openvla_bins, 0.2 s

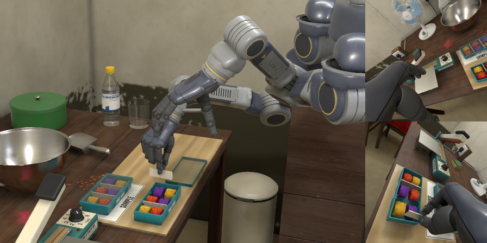R -62 132 1577, -5 95 30, -55 22 -81, 0, tips 15 39 124, 18 51 126, 7 45 63, -10 42 56, -22 42 51. L 7 17 1216, -2 93 37, 100 4 -6, 96, tips 15 12 123, 21 -106 124, 4 -106 125, -13 -107 122, -28 -104 102. Camera 793, 2 -93 -37

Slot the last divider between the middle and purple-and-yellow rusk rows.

131 142 101 128 103 120 0 128 128 128 128 128 128 128 128 128 128 128 128 128 128 128 128 128 128 128 128 128 255 128 128 128 128 128 128 128 128 128 128 128 128 128 128 128
